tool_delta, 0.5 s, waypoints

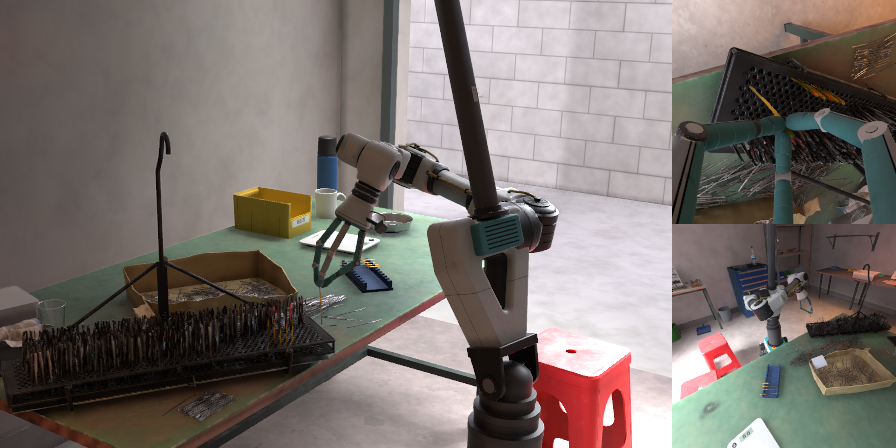R -24 651 1869, -43 89 -16, -86 -46 -22, 2, tips 0 -5 199, 8 4 199, -7 3 199. Base. Camera 843, 0 27 96, 100 -1 0

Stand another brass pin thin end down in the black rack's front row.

R522529536496504486498t500500500i497500499m504499499
